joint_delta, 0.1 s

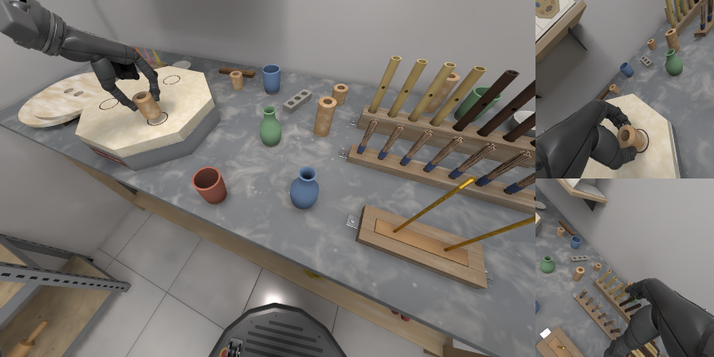R joints 161 46 -83 99 -78 105 -124, 463 -200 335, 0 0 -100, 100 0 0, 96, tips 15 -12 123, 21 106 124, 4 106 125, -13 107 122, -28 104 102. L joints 130 72 -86 95 102 -75 -5, 567 363 130, 0 0 -100, -87 50 0, 31, tips 15 -22 125, 24 -68 126, 6 -68 125, -10 -43 56, -22 -42 51. Torso joints 79. Base. Camera 252 18 358, 54 15 -83, 18 -98 -7

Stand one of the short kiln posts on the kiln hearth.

L495499500494506502498485t501485497i499509498m500506498r500500500l500500500 B500500500
